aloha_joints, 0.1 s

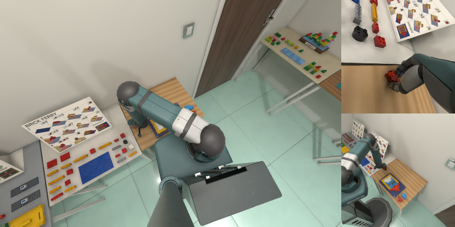R joints -44 78 104 -40 -16, 408 341 22, 15 -8 -98, 55 83 2, 25, tips 15 27 124, 21 67 126, 4 68 125. Torso joints 825. Base. Camera -2 157 994, 40 -11 -91, -27 -96 0
[-0.764, 1.358, 1.808, -0.706, -0.279, 0.26, 0.015, 0.027, 0.124, 0.021, 0.067, 0.126, 0.004, 0.068, 0.125, 0.825, 0.000, 0.000, 0.000]

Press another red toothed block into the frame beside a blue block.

[-0.764, 1.358, 1.808, -0.706, -0.279, 0.21, 0.015, 0.031, 0.124, 0.021, 0.063, 0.126, 0.004, 0.063, 0.126, 0.825, 0.000, 0.000, 0.000]
